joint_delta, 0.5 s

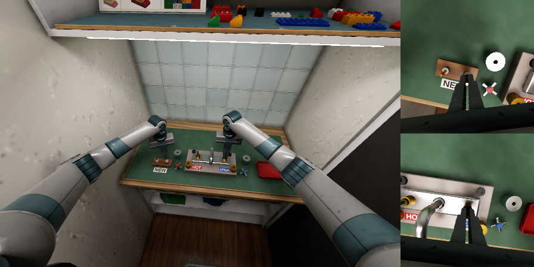R joints 54 12 -58 66 49 -94 44, 697 -85 114, 0 0 -100, -1 -100 0, 6. L joints 50 30 -58 74 55 -88 57, 674 264 80, 0 0 -100, 38 -93 0, 6. Torso joints 932. Base. Camera 143 9 820, 71 7 -70, 9 -100 0

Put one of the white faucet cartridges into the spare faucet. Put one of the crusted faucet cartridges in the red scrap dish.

R497558540582513444572494 L550446502552508408576494 B500500500
